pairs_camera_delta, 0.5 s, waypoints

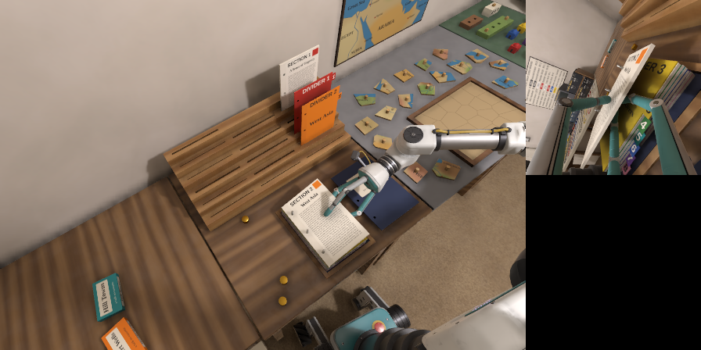R 186 114 835, -77 64 -1, 33 42 85, 5, tips 0 -12 198, 8 5 197, -4 5 199. Base. Camera 1607, -9 -54 -84

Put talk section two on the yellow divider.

position x=+40 y=-19 z=+13 rotation rx=+9.6 ry=+8.6 rz=-6.9 grip=+2 thumb thumb_x=+0 thumb_y=+1 thumb_z=+0 index index_x=+1 index_y=+0 index_z=+0 middle middle_x=-3 middle_y=+0 middle_z=-1
